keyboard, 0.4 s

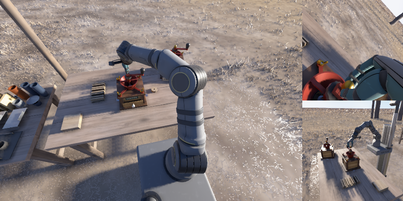R -151 467 563, -4 100 -2, -20 2 98, 10, tips 13 26 105, 17 50 106, 4 48 106. Base. Head -11 54. Camera 1525, 0 81 58, 100 0 0

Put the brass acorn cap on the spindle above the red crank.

> d2 f7 w1 k4 j3 x10
